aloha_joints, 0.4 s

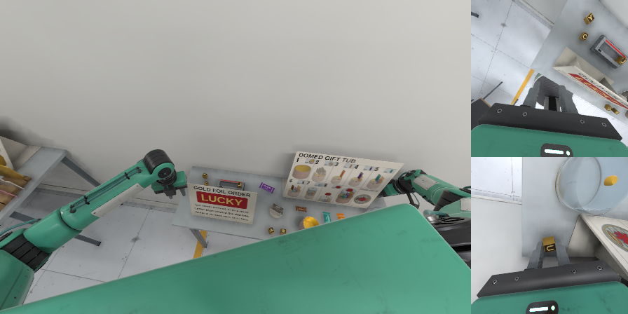R joints 15 61 -47 26 -61 54 120, 334 -817 28, 16 13 -98, 4 99 14, 25. L joints 43 35 -66 110 53 -96 65, 480 135 224, 0 0 -100, 0 -100 0, 40. Torso joints 891. Base. Camera 127 -20 874, 59 -14 -80, -24 -97 0
[0.746, 0.610, -1.156, 1.921, 0.917, -1.672, 1.138, 0.36, 0.265, 1.071, -0.828, 0.453, -1.057, 0.940, 2.103, 0.22, 0.891, 0.000, 0.000, 0.000]

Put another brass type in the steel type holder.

[0.746, 0.610, -1.156, 1.921, 0.917, -1.672, 1.138, 0.36, 0.236, 1.104, -0.827, 0.517, -1.050, 0.925, 2.136, 0.00, 0.891, 0.000, 0.000, 0.000]
